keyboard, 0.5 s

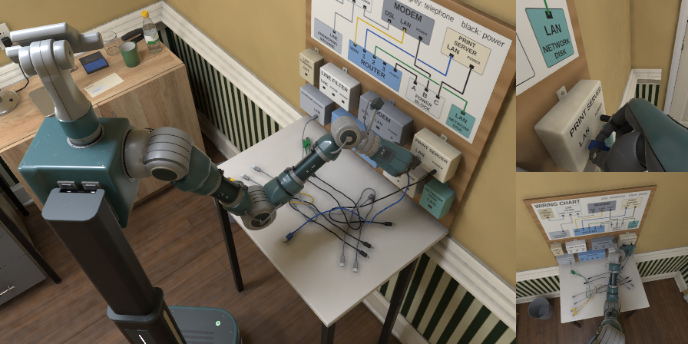R 350 986 853, 61 70 37, 59 -9 -80, 1, tips 17 36 124, 16 59 125, 7 45 63, -10 43 56, -22 42 51. Base. Camera 1248, -6 76 65, 100 8 0

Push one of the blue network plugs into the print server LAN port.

> d2 f1 w3 x1
